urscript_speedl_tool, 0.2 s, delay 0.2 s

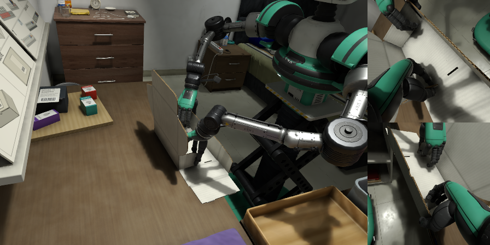R 95 597 898, 16 99 3, -41 9 -91, 47, tips 15 16 125, 21 78 126, 4 78 125, -12 79 122, -29 80 109. L 106 613 674, -2 96 -28, 40 -25 -88, 27, tips 15 -34 125, 20 -46 120, 3 -107 123, -13 -107 121, -28 -103 103. Base. Camera 1402, 6 56 83, 99 -11 0

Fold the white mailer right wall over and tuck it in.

speedl(in_tool([-0.032, -0.019, -0.001, 0.07, -0.02, -0.64]), a=5) # right
rq_move(132) # right
set_thumb([0.000, 0.000, 0.000]) # right
set_index([0.000, 0.000, 0.000]) # right
set_middle([0.000, 0.000, 0.000]) # right
set_ring([0.000, 0.000, 0.000]) # right
set_little([0.000, 0.000, 0.000]) # right
speedl(in_tool([0.000, 0.000, 0.000, 0.00, 0.00, 0.00]), a=5) # left
rq_move(223) # left
set_thumb([0.000, 0.000, 0.000]) # left
set_index([0.000, 0.000, 0.000]) # left
set_middle([0.000, 0.000, 0.000]) # left
set_ring([0.000, 0.000, 0.000]) # left
set_little([0.000, 0.000, 0.000]) # left
set_base([0.000, 0.000, 0.00])
